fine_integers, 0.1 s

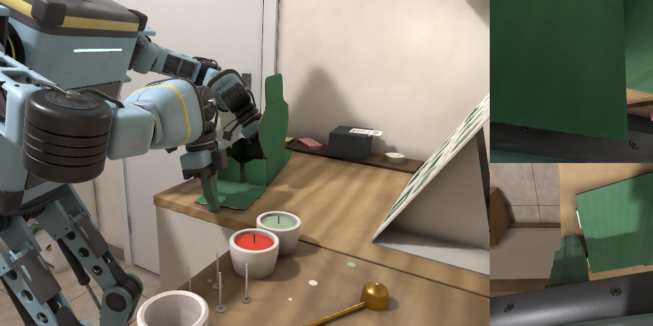R 437 -69 864, 20 -3 -98, 7 100 -1, 0. L 508 283 872, 62 -5 -78, 8 100 0, 2. Base. Camera 679 -758 1185, -24 92 -30, 97 25 1
43669,-6851,86380,1058,29371,-276,0,50767,28344,87244,1019,24715,-330,249,0,0,0

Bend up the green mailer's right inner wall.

43998,-6055,86230,1058,29377,-245,1,50705,28259,85771,1079,24883,-380,0,8,6,4
